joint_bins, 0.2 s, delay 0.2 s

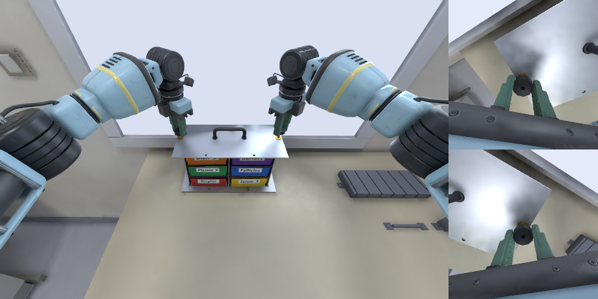R joints 106 21 -80 58 84 -98 -3, 621 -187 232, -1 0 -100, 64 -77 -1, 30. L joints 104 15 -75 55 79 -99 -2, 623 148 228, 0 1 -100, -65 -76 0, 30. Torso joints 471. Base. Head 0 44. Camera 152 0 594, 72 0 -69, 0 -100 0

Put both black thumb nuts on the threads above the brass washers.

128 129 128 130 128 128 128 1 128 128 128 128 128 128 128 0 128 128 128 128 128 128
